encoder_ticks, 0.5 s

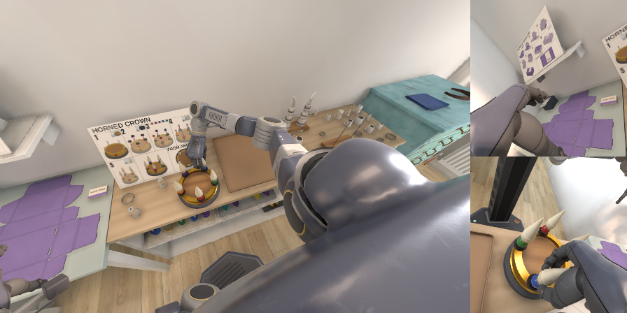R joints 26 69 -78 42 101 -98 -115, 522 -179 111, 0 0 -100, -64 76 0, 20, tips 15 28 124, 23 64 125, 6 63 125, -10 40 59, -21 40 54. L joints -81 29 127 141 22 -66 -44, 400 329 264, 54 17 -83, -79 -24 -56, 96, tips 15 12 123, 21 -106 124, 4 -106 125, -13 -107 122, -28 -104 102. Torso joints 621. Base. Head -37 52. Camera 94 -46 696, 50 -37 -78, -60 -80 0
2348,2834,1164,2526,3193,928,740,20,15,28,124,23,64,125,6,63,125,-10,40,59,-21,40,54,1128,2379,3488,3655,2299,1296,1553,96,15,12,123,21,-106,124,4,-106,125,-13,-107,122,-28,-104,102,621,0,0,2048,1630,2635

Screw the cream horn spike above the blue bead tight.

2481,2783,1167,2700,3174,1083,1025,5,16,41,121,22,57,123,6,57,123,-10,42,56,-21,41,51,1127,2380,3490,3655,2300,1297,1551,96,15,12,123,21,-106,124,4,-106,125,-13,-107,122,-28,-104,102,622,0,0,2048,1630,2635
